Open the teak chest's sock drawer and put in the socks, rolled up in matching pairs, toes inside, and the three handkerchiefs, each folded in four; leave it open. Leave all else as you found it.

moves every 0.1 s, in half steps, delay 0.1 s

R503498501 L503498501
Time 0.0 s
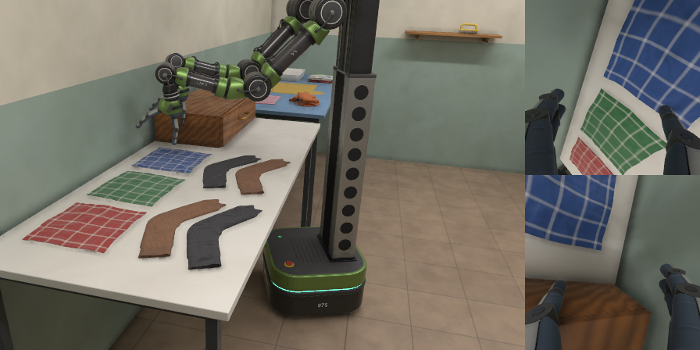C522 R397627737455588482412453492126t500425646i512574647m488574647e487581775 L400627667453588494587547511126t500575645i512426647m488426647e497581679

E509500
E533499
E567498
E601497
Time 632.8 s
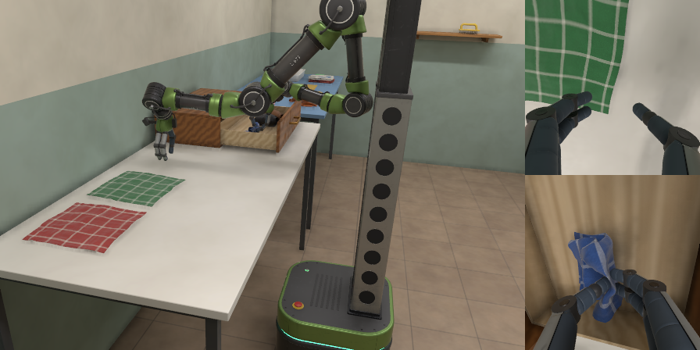C522 R498644755475597506594525477000t500491646i512505647m488506647e601600699 L414638641500600500523500597057t500537646i512464647m488463647e496579612

R514508497497500488500
R514508497497500488500
R512508497497500488500
R514510497497500488500
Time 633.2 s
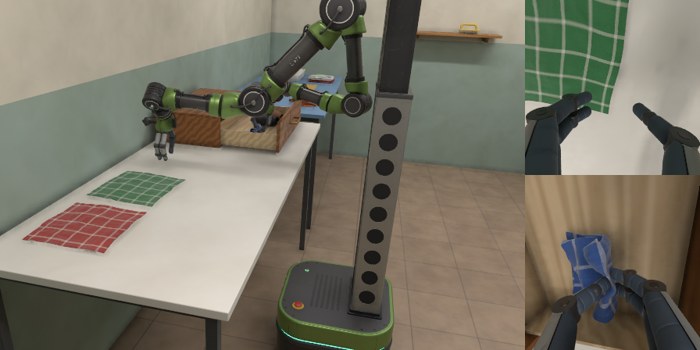C522 R500646754482598505595519477000t500491646i512505647m488506647e600600700 L414638640500600500523500597057t500537646i512464647m488463647e496579612

R514510497497500488500
R514510497497500488500
R514510499497500488500
R514512499498500490500
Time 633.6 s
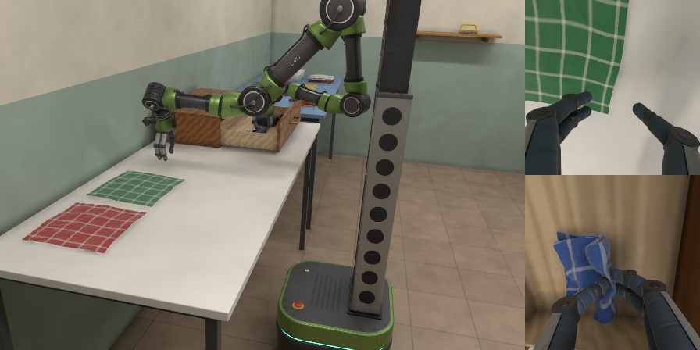C522 R503648753488599503596512477000t500491646i512505647m488506647e599600701 L414638641500600500523500597057t500537646i512464647m488463647e496579612

R514512497498500490500
R512510497498500490500
R510508498
R508506498499500494500
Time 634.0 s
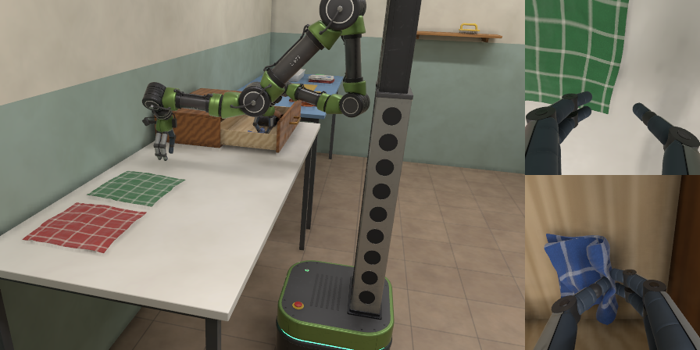C522 R505650753494600502597506477000t500491646i512505647m488506647e598600702 L414638641500600500523500597057t500537646i512464647m488463647e496579612

R506504499
hold
hold
hold
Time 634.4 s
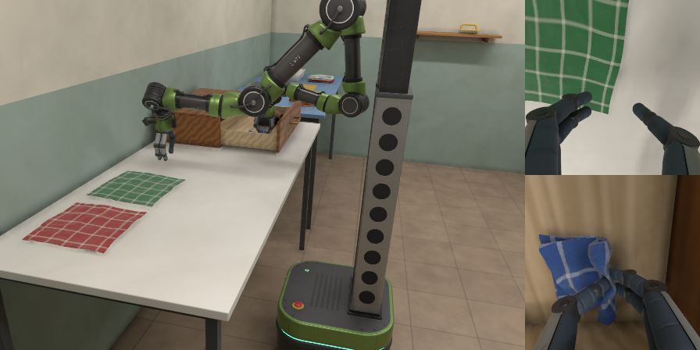C522 R505651753497600501597503477000t500491646i512505647m488506647e598600702 L414638641500600500523500597057t500537646i512464647m488463647e496579612

hold
R506504499499500496500
R508508498498500492500i500492496
R508508498498500490500t500508496i500495497m500494497
R508504498498500490500t500502498i500501499m500500498
R508500498498500492500t500496500i500508500m500506499
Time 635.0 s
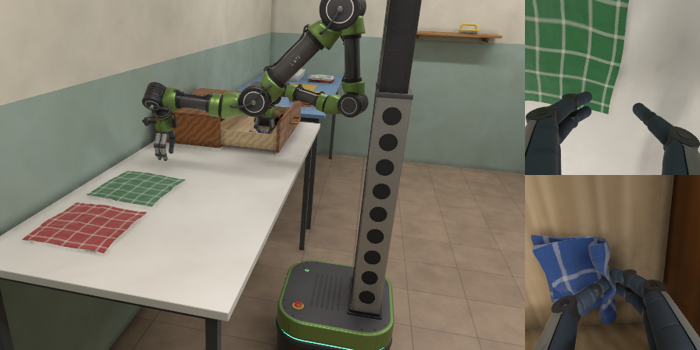C522 R506652753501600500597499477000t500491645i512505646m488507647e597601703 L414638640500600500523500597057t500537646i512464647m488463647e496579612

R508500498498500492500t500497501i500506501m500505500
R508498498498500492500t500491501i500511501m500510500
R508498498498500490500t500495500i500506500m500505500
R508498498498500490500t500493500i500507500m500507500
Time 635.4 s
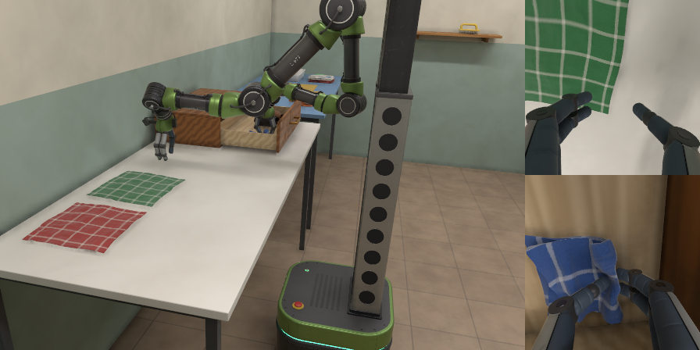C522 R508652752505600499597495477011t500485646i512513647m488514646e595601704 L414638641500600500523500597057t500537646i512464647m488463647e496579612

R508500498498500490500t500497500i500503500m500503500
R508500498498500492500t500495500i500505500m500505500
R508500498498500492500i500504500m500504500
hold
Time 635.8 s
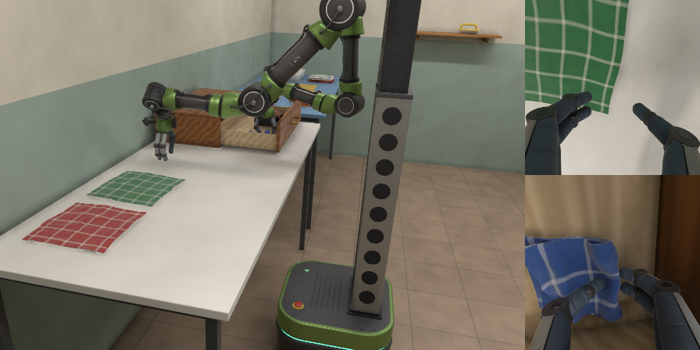C522 R509652752511599498597489477021t500480646i512518647m488519646e594601705 L414638641500600500523500597057t500537646i512464647m488463647e496579612

hold
hold
R502498500
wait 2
R502494500
R502488500
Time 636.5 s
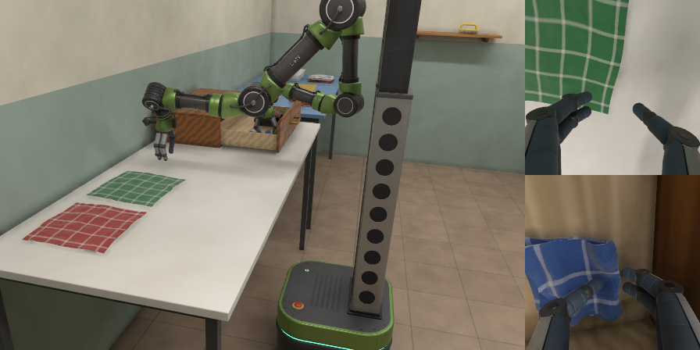C522 R509652752513599498596487477026t500478646i512521647m488521646e593601705 L414638641500600500523500597057t500537646i512464647m488463647e497579612

R502480500500500502500
R500476500501500504500
R498474500502500508500
R494474501502500510500
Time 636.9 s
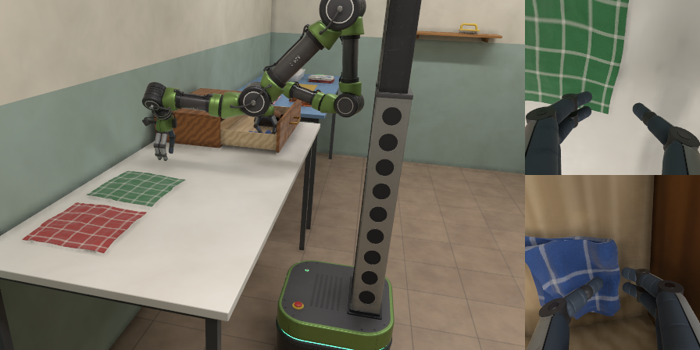C522 R509649752512599498597488477026t500478646i512521647m488521646e593601705 L414638641500600500523500597057t500537646i512464647m488463647e496579612

R486482503503500512500
R479490505501500512500
R482506504501500512500
R490520502502500510500
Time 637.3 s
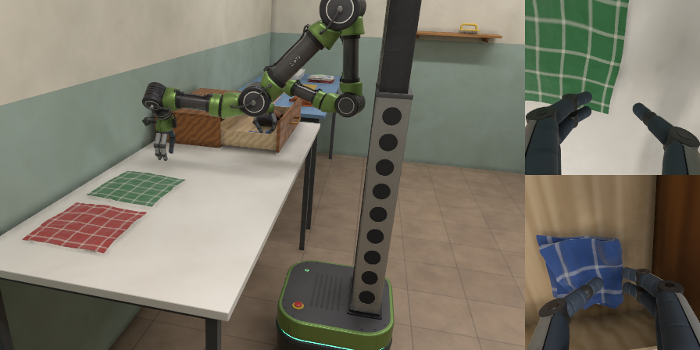C522 R507646753506600499597494477026t500478646i512521647m488521646e594601705 L414638640500600500523500597057t500537646i512464647m488463647e496579612

R500528500
R504528499501500506500
R504524499
R504520499
